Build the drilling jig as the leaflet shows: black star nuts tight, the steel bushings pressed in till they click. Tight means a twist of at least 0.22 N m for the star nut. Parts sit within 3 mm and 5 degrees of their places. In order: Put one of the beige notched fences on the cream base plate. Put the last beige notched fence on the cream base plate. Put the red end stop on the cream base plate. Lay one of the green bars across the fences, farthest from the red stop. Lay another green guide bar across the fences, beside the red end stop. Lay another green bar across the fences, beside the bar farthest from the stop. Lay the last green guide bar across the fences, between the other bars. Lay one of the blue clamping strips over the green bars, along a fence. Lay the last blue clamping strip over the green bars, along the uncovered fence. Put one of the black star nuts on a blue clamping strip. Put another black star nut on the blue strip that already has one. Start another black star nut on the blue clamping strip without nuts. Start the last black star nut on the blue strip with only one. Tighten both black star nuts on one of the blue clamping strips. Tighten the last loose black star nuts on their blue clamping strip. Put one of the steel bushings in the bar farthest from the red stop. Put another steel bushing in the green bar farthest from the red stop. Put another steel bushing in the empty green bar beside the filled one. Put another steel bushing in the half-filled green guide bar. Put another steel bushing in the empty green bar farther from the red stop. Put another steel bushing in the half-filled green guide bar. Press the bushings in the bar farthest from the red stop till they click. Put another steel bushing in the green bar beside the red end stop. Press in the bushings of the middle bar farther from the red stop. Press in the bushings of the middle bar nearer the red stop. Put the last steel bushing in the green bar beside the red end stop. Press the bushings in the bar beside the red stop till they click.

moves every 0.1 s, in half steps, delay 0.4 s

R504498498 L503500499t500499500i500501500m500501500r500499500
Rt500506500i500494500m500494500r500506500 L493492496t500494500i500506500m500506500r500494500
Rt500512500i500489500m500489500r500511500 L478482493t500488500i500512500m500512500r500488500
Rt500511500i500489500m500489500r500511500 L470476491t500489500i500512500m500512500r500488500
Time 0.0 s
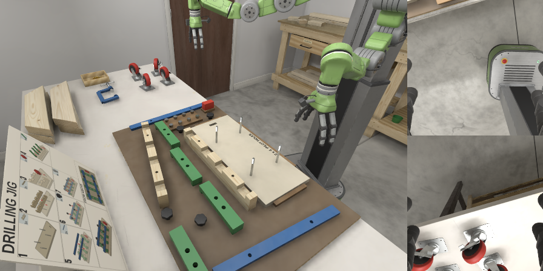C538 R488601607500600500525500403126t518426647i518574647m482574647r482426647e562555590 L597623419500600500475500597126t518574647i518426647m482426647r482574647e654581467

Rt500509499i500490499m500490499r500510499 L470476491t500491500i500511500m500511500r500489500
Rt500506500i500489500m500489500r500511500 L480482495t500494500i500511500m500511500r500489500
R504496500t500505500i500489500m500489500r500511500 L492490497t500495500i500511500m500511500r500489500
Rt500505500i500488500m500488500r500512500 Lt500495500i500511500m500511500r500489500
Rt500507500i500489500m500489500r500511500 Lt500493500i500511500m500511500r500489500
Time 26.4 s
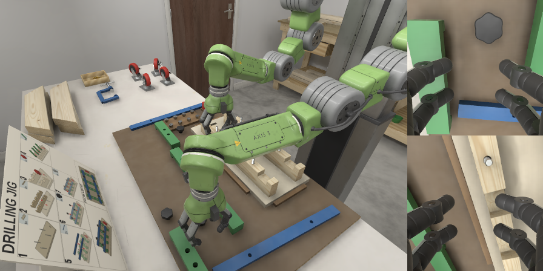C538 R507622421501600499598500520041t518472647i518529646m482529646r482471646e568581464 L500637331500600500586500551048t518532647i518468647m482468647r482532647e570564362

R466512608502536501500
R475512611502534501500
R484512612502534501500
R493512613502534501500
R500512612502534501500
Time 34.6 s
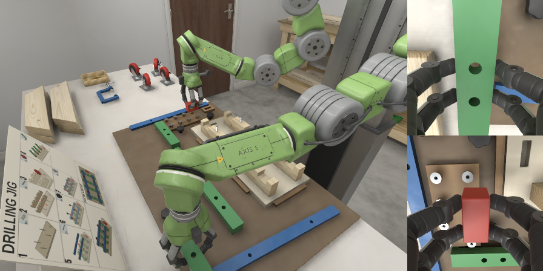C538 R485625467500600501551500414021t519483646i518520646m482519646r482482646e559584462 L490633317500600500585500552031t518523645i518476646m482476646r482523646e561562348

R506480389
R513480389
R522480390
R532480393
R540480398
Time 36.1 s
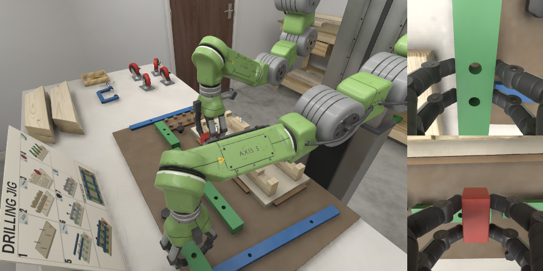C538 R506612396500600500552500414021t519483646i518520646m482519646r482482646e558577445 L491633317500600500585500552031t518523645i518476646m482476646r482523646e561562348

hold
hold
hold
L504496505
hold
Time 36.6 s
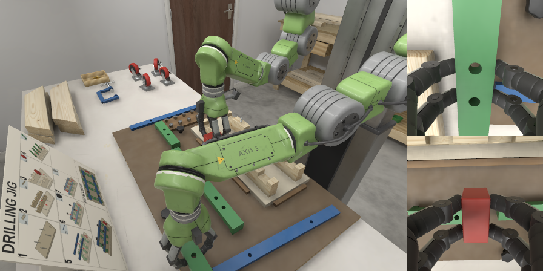C538 R506612396500600500552500414021t519483646i518520646m482519646r482482646e559577446 L490633317500600500585500552031t518523645i518476646m482476646r482523646e561562348

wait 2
B499498500
B494491500
B487480500
B480469500
B473460500
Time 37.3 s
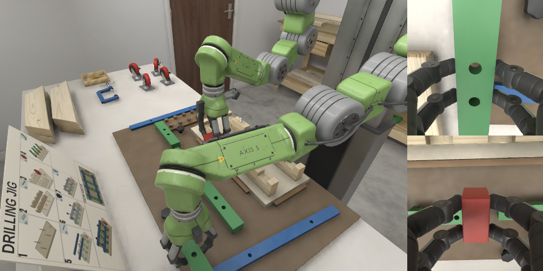C538 R506612396500600500552500414021t519483646i518520646m482519646r482482646e559577446 L490633317500600500585500552031t518523645i518476646m482476646r482523646e561562348

B468453500
B465447500
B463444500
L502500497 B463444500
B465446500
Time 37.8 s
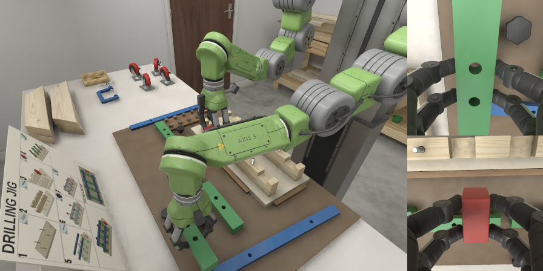C538 R507611412500600500552500414021t519483646i518520646m482519646r482482646e560577466 L491633333500600500585500552031t518523645i518476646m482476646r482523646e563563368

R502498497 B467449500
B470455500
B476464500
B482473500
B489484500
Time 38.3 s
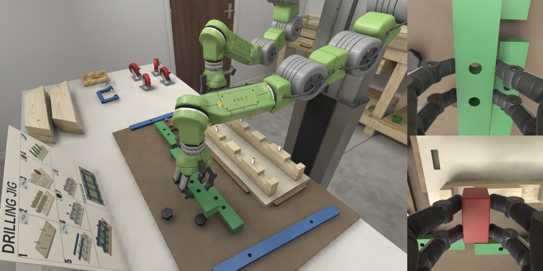C538 R508611447500600500552500414021t519483646i518520646m482519646r482482646e561577500 L493633368500600500585500552031t518523645i518476646m482476646r482523646e563562402

R502500492502500501500
R502500492
hold
hold
hold
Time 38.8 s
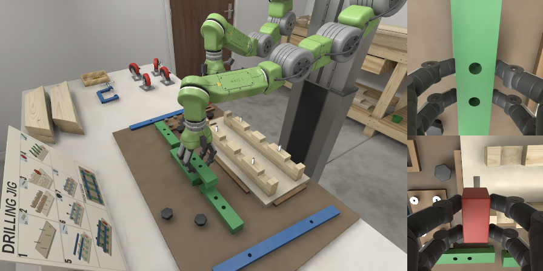C538 R509611466500600499552499414021t519483646i518520646m482519646r482482646e561577514 L494632387500600500585500552031t518523645i518476646m482476646r482523646e564562416

hold
hold
hold
hold
hold
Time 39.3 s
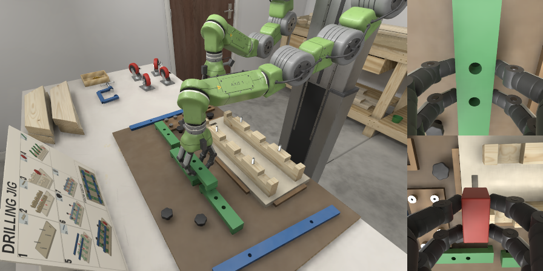C538 R509611464500600500552500414021t519483646i518520646m482519646r482482646e562577514 L493633385500600500585500552031t518523645i518476646m482476646r482523646e564562416

hold
R503502502 L503500502
R502510504e498512499 L504508505e498510499
R502512504t500530484i500457472e497516498 L502512504e497514498
R502508501 L503508502
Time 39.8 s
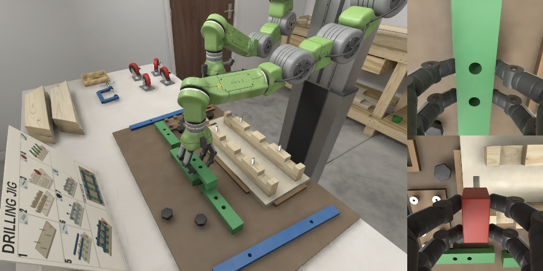C538 R509612464500600500552500414021t519483646i518520646m482519646r482482646e562577514 L493633385500600500585500552031t518523645i518476646m482476646r482523646e564562416

hold
hold
hold
hold
R503516502
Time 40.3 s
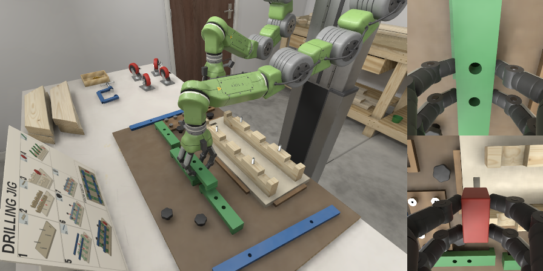C538 R509614464500600500552500414021t519482646i518519646m482519646r482482646e562579514 L494635385500600500585500552031t518523645i518476646m482476646r482523646e564565417

R502536501e502522501
R502552501e504524505
R500558500e506524506 Le497500498
R501562498
R501560498
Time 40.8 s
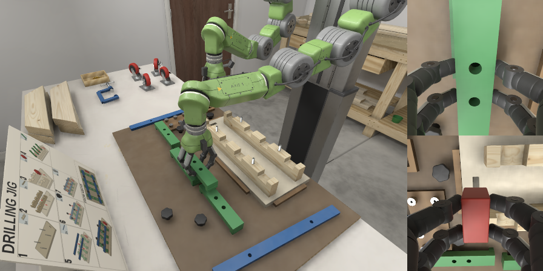C538 R510616464500600500552500414021t519482646i518519646m482519646r482482646e562581514 L494635385500600500585500552031t518523645i518476646m482476646r482523646e564565417

R503550499e506520506
R502536501e502514504 Le497490498
R503518502
L503498502
R502498501
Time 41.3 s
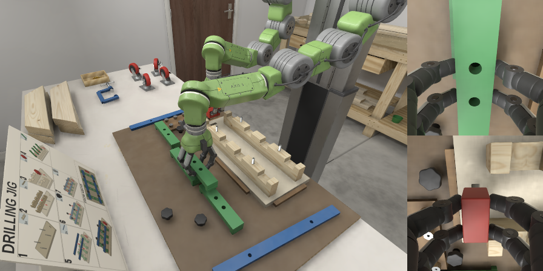C538 R509632464500600500552500414021t519482646i518519646m482519646r482482646e563588516 L494635385500600500585500552031t518523645i518476646m482476646r482523646e564565417

hold
hold
R501502503498498499500
R502506504497496498500
R503508502
R502510501
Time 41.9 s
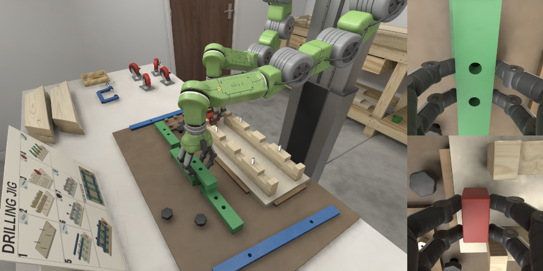C538 R509635464500600500552500414021t519482646i518519646m482519646r482482646e564589516 L494635385500600500585500552031t518523645i518476646m482476646r482523646e564564417

R502508501
R502508501
hold
hold
hold
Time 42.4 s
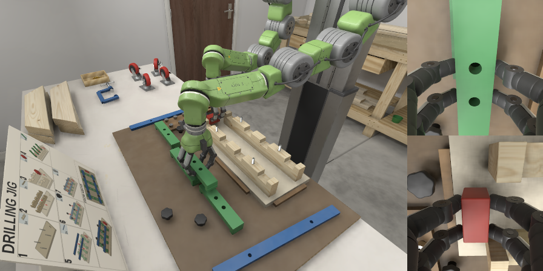C538 R509637464501600499553498415021t519482646i518519646m482519646r482482646e564590517 L494635385500600500585500552031t518523645i518476646m482476646r482523646e564564416

R502506501
R502514501
Lt500472487i500542477m500542477
R502502501
hold
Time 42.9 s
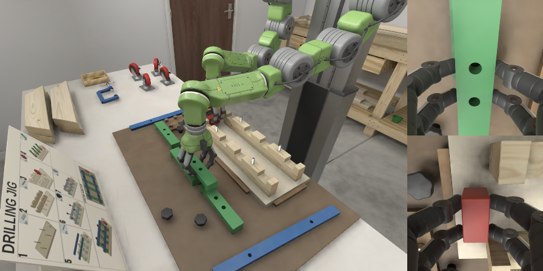C538 R509639464501600499553498415021t519482646i518519646m482519646r482482646e564591517 L494635385500600500585500552031t518523645i518476646m482476646r482523646e564564416

hold
Rt500516494i500476490m500476490r500523491 L519488500500488500500
R503498502t500499500i500499500m500499500r500501500 L538476499500476500500
R503498502i500501500m500501500r500499500 L562462498500460500500
Rt500499500i500501500m500501500r500499500 L579450496500448500500
Rt500499500i500501500m500501500r500499500 L592444495501440498500e567516512
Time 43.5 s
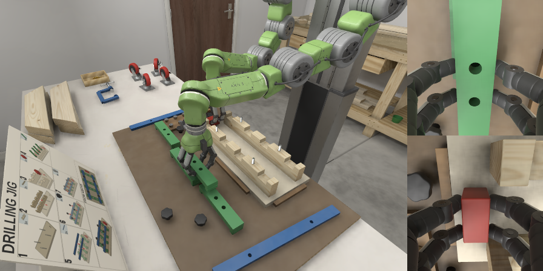C538 R509640464501600499553498415021t519482646i518519646m482519646r482482646e564592517 L494635385500600500585500553031t518523645i518476646m482476646r482523646e565565417

Rt500498500i500502500m500502500r500498500 L595444494501436498500
R502498501t500491500i500508500m500508500r500491500 L597452493501434498500
R502494501t500489500i500511500m500511500r500489500 L601464495502432497500
R502476501i500508500m500508500r500491500 L604480495502428497500
R497458501500496500500 L606492494502428497500
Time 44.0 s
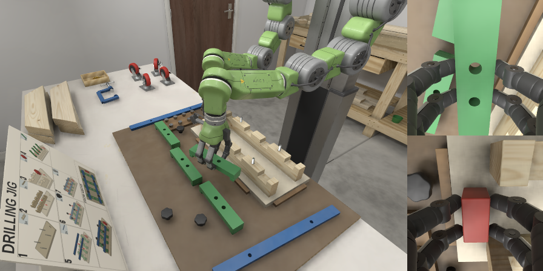C538 R509640464501600499553498415027t519479646i518522647m482522646r482479646e564591517 L512624384499600500556501583031t518523645i518476646m482476646r482523646e583570420

R477444491500478500500 L606500494501428498500
R453440481499456502500 L606504494501428498500e567518524
R424458471499434502500 L599516494502432497500e558532523
R405482464501416503500 L587528494502440497500e551530524
R395500461501408503500 L559534496500458496500e534520518
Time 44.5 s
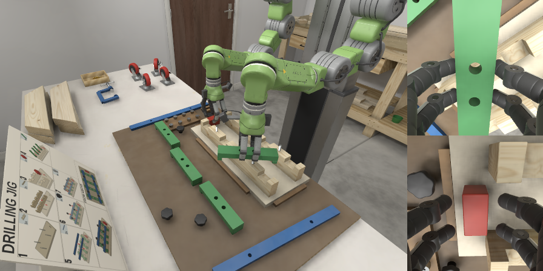C538 R509634464501600498556498417048t519468647i518532647m482531647r482468646e562587515 L538617382499600500498500600031t518523645i518476646m482476646r482523646e603570426

R395510461499408502500 L532532498499478497500
R399522463499410502500 L512520503
R404532466498412503500 L505506503501498498500
R413536466497418505500
R421534472497428505500
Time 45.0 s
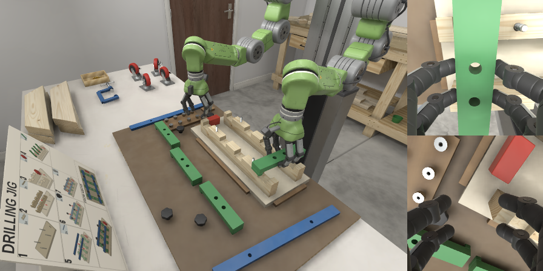C538 R487628455502600500595498470048t519468647i518532647m482532647r482468646e543577502 L558623381500600500450500587031t518523645i518476646m482476646r482523646e615577432

R441524478498446503500
R462516486498464503500
R484508492498482503500
R497504498498494503500
hold
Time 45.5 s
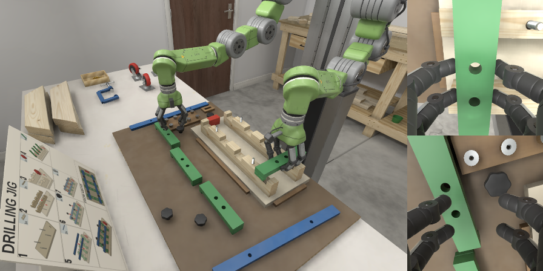C538 R464636446502600501592498540048t519468647i518532647m482532647r482468646e524566490 L559625381500600500449500586031t518523645i518476646m482476646r482523646e615577432

hold
hold
hold
L499500502
hold
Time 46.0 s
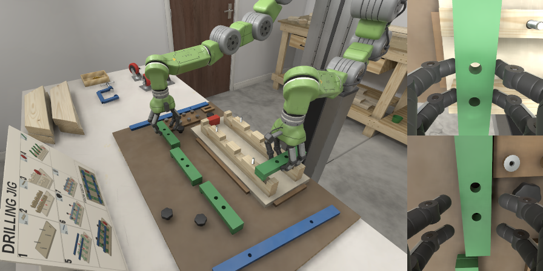C538 R460638445501600500586499551048t519468647i518532647m482532647r482468646e522564489 L559625381501600500449500586031t518523645i518476646m482476646r482523646e615577432

L501500503499500502500
hold
hold
hold
R499512509500498500500 L503502502505498503500
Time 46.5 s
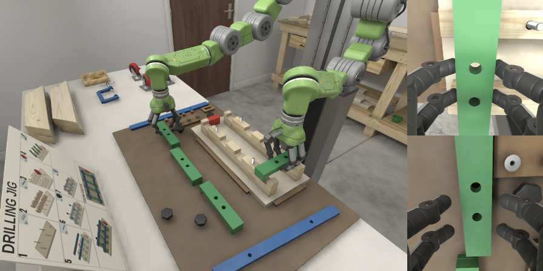C538 R460638444500600500586500550048t519468647i518532647m482532647r482468646e522564489 L559625381501600500449500586031t518523645i518476646m482476646r482523646e615577432

R498526515 L505506503512498507500
R499532513500498500500 L505510503514500508500
R500528507 L503514502514500508500
R502516504499500502500 L502516501
L503514499502500504500
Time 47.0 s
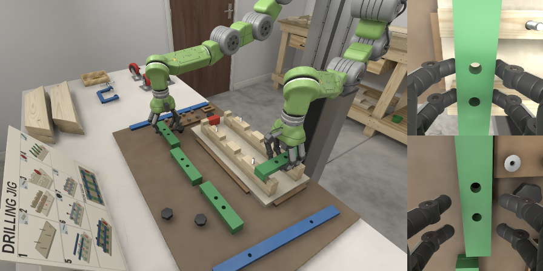C538 R460640445501600500586499551048t519468647i518532647m482532647r482468646e522565490 L559626381498600502448497585031t518523645i518476646m482476646r482523646e615577432

L504508498
R503498502 L508504495498500499500
L504502498491500495500
L501504503483500490500
L499508506483500490500
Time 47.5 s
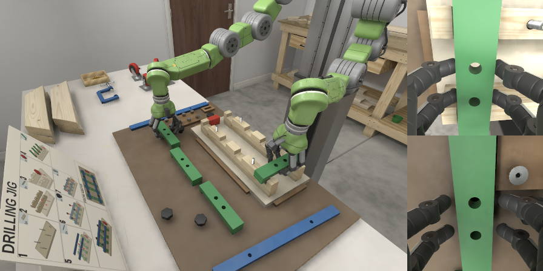C538 R459645446500600500586500551048t519468647i518532647m482532647r482468646e522567490 L559630381493599510448488585031t518523645i518476646m482476646r482523646e616578431

L499512506490500494500
L500514504
L501514503
L501510503
L501506503
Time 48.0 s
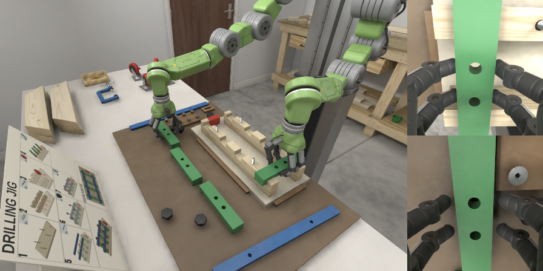C538 R459645446500600500586500552048t519468647i518532647m482532647r482468646e522567490 L559632381500600501448499586031t518523645i518476646m482476646r482523646e616580433

hold
hold
L501502503
hold
hold
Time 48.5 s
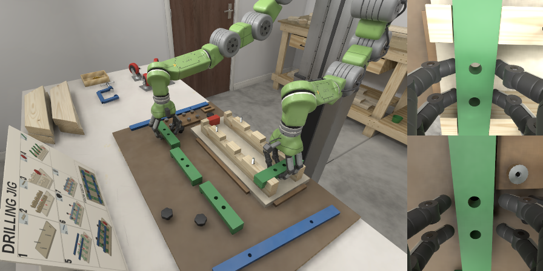C538 R459645446500600500586500552048t519468647i518532647m482532647r482468646e522567490 L559634381500600500448500586031t518523645i518476646m482476646r482523646e616581433

hold
R501498503
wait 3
R501500503t500505500i500494500m500494500r500505500 L501500503t500485495i500523491m500523491r500477491
R501502503t500511500i500489500m500489500r500511500 Lt500501500i500501500m500501500r500499500
Rt500512500i500488500m500488500r500512500 L501498503i500499500m500499500r500501500
Rt500502500i500498500m500498500r500501500 Lt500501500i500499500m500499500r500501500
R503500502t500511496i500483494m500482494r500516495 L501500503t500501500i500499500m500499500r500501500
Rt500523489i500466484m500465483r500532485 Lt500502500i500499500m500499500r500502500
Rt500532484i500457475m500456474r500543476 L501498503t500506500i500495500m500495500r500506500
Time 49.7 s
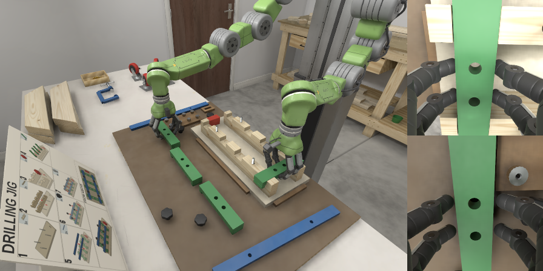C538 R459645446500600500586500552036t519475647i518526647m482526647r482474647e521567490 L559634381500600500448500585034t518525646i518475646m482475646r482525646e616581433

R501494503i500458477m500457476 L501492503i500494500m500495500
R502478504r500541478 L502476501i500496500
R508460502500496500500t500530485m500458477 L498458499500504500500t500501500
R526446504500482500500 L475446487500526500500t500501501e469484474
R548438505500464500500 L445444474500552500500
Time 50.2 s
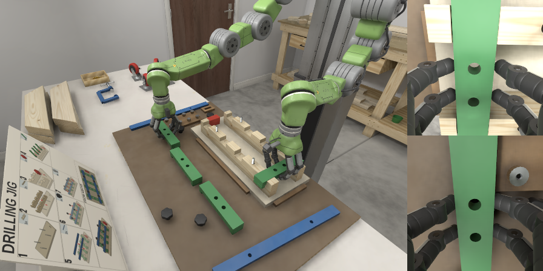C538 R459645446500600500586500552031t519477646i518524646m482523646r482476646e522567490 L559634381500600500448500586043t518529646i518471646m482471646r482529646e616581433

R566440507500450500500 L419460461500574500500
R575446508501444498500 L407484453500588500500
R578450507501440498500 L402506450499594502500
R579456508501438498500 L402524450499592502500
R584470508504434498500 L407540453498588503500
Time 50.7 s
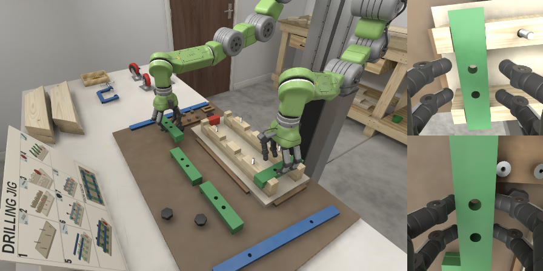C538 R465634447499600499576501565031t519477646i518524646m482524646r482476646e530568494 L551623377500600500471500596049t518532647i518468646m482468646r482531646e606576425

R585482509504432498500 L407544456498586503500
R587492510501432498500e555490526 L417548460498582503500e429486455
R589494511501432498500 L424544464497574505500r500500501
R589496511501432498500 L444536473497554505500
R588496509502432497500 L462522482497536505500
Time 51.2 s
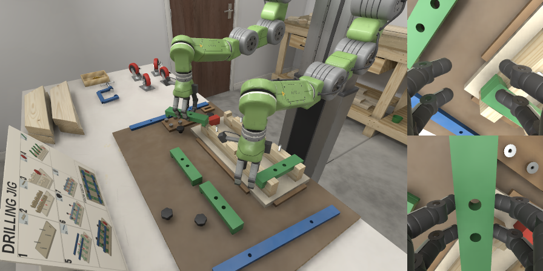C538 R486623449499600500530501595031t519477646i518524646m482524646r482476646e546568501 L526628364501600501549498587049t518532647i518468646m482468646r482532646e584573410

R583498510502436497500 L484512492496518502500
R574502509501444498500 L497504498496506502500
R550512507501462498500
R528522503501480498500
R511516502501492498500
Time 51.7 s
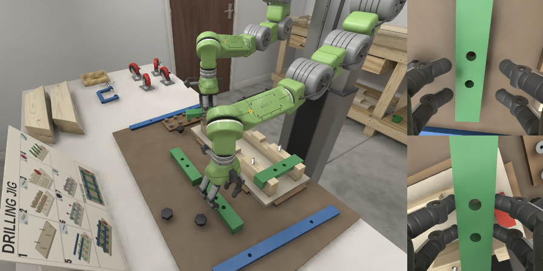C538 R508622451500600500471500596031t519477646i518524646m482524646r482476646e561567510 L510637357501600501585499552049t518532647i518468646m482468646r482532647e572566402

hold
hold
hold
hold
hold
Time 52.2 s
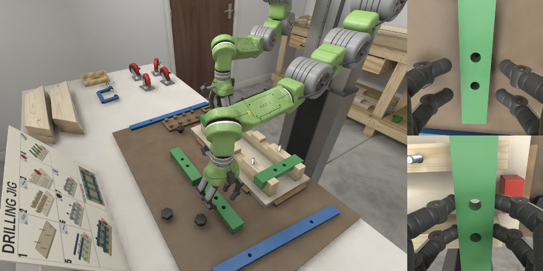C538 R517625452500600500448500586031t519477646i518524646m482524646r482476646e564569512 L510638357500600500586500552049t518532647i518468646m482468646r482532647e572567403

L504496505
L504496505
hold
hold
R500502500504498505500 L503514502
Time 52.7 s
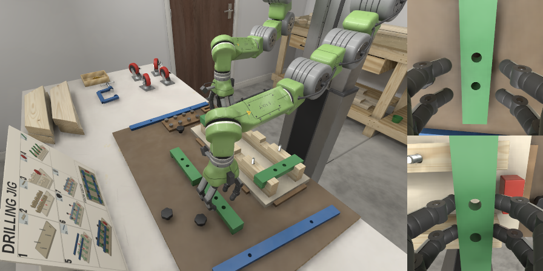C538 R517625452500600500449500586031t519477646i518524646m482524646r482476646e564569512 L510638357500600500586500552049t518532647i518468646m482468646r482532647e572567403

R501508498509498508500e495510485 L503528502e497496498
R501512498514498508500e495512481 L503534502e494496494
R501516498514500508500e495504485 L502526501e493500496
R502518501509500505500 L503516502
R503516502
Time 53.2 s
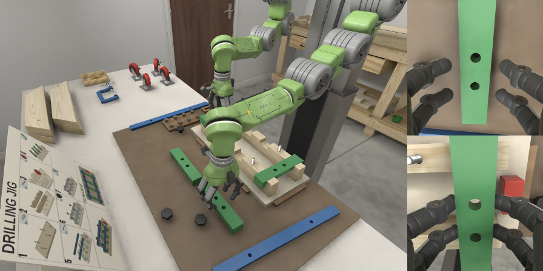C538 R516626452498600502448497585031t519477646i518524646m482524646r482476646e564570511 L510640357500600500586500552049t518532647i518468646m482468646r482532647e572567403

R505508499
R507502497
R503502499490500497500
R501504503483500490500
R500508504483500490500
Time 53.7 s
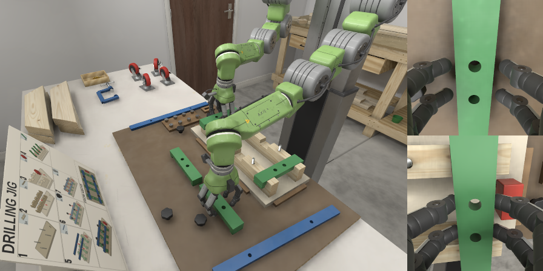C538 R516630451494599510448488585031t519477646i518524646m482524646r482476646e564571509 L511645357500600500586500552049t518532647i518468646m482468646r482532647e572568402

R500512504490500494500
R501516505
R501514503
R501512503
R501506503
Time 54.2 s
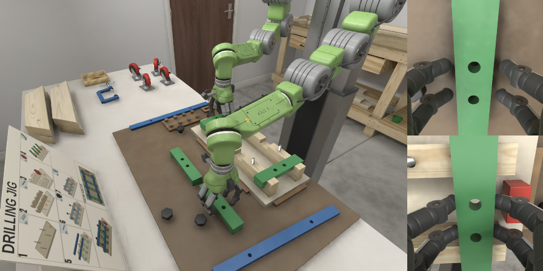C538 R516631451499600501447499585031t519477646i518524646m482524646r482477646e564574512 L511645357500600500586500552049t518532647i518468646m482468646r482532647e572568402

hold
hold
L501498503
hold
hold
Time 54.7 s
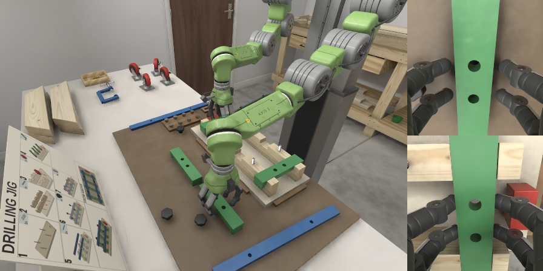C538 R516634451500600500447500585031t519477646i518524646m482524646r482477645e564575512 L511645357500600500586500552049t518532647i518468646m482468646r482532647e572568402

hold
L501498503
L499498502
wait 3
Rt499523490i501467485m501466484r501532485 L502500504t500497500i500502501m500502501r500497500
R502500504t500508498i500488497m500488497r500512497 L502502504t500491500i500508501m500508501r500491500
Rt500499500i500500501m500500501r500500501 Lt500488500i500512500m500512500r500487500
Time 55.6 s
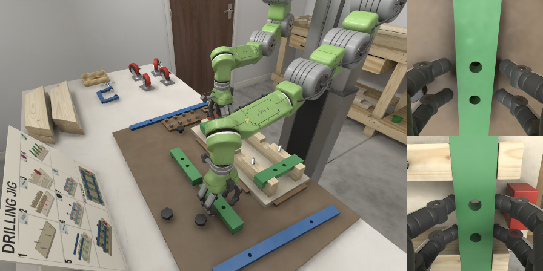C538 R516634451500600500448500585031t519477646i518524646m482524646r482477645e564575512 L510645357500600500586500552049t518532647i518468646m482468646r482532647e571567402

Ri500501500m500501500r500499500 L502500501t500489500i500512500m500512500r500493500
Rt500499500i500501500m500501500r500499500 L502498501t500499499i500502499m500502499r500498499
Rt500499499i500502499m500502499r500499499e498508499 Lt500487495i500519493m500518493r500481492
R501498503t500495500i500505500m500505500r500495500 Lt500475489i500535483m500535484r500464483
R501492503t500494500i500506500m500506500r500494500e497510498 L502494504t500467483i500545474m500545474r500455473e498498499
R501476503t500495501e496508495 L505480510500504500500m500544476r500456475
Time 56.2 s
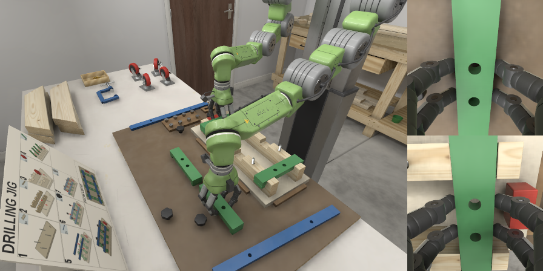C538 R516634451500600500448500585036t519474646i518526646m482526647r482474646e564575512 L510645357500600500586500552034t518524648i518474648m482474648r482525648e571567402

R498462499500504500500i500502500m500502500 L509464520500508500500i500544475
R486452489498526499500 L520448540500520500500t500469485m500544476
R469454477500550500500 L531440561500534500500
R454462468500572500500 L537436574501542498500
R445474460500586500500 L539434579501544498500
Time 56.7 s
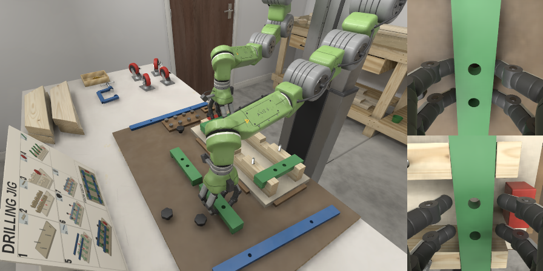C538 R516631451500600500448500585048t519468646i518532646m482532646r482468646e564576512 L511643358500600500587500550031t518522646i518475646m482476646r482523646e573569404

R440490457500592500500 L540440585501546498500e540518550
R440500457500592500500 L543452589502550497500e542516551
R441512458499592502500e469502470 L547468593502554497500e542516551
R444518457498592503500e477496479 L548478599502556497500e546516551
R449524460499584502500 L549490602502556497500e551510551
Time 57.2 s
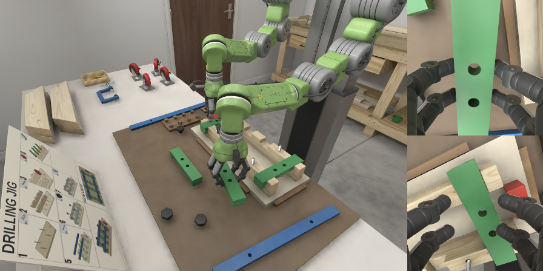C538 R506622443501600500502500600048t519468646i518532646m482532646r482468646e553573500 L519627374499600499598502520031t518522646i518475646m482476646r482523646e585577418

R453524465500574500500 L549496602502558497500e556498550
R464524474499554502500 L549502602502558497500e560494548
R479522485499534502500 L549506602502556497500e562494544
R492512493499516502500 L549506604502556497500
L549504602503558499500
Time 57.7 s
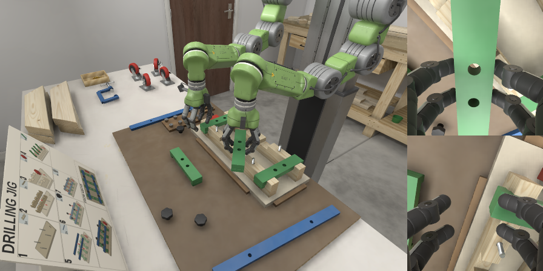C538 R491626432501600501573499569048t519468646i518532646m482532646r482468646e541571488 L530621399499600499596501472031t518522646i518475646m482476646r482523646e600580432

L546504595503554499500
Re501528503 L540504585501548498500
Re500524500 L530504562501536498500
L521504543502524497500
L510502522
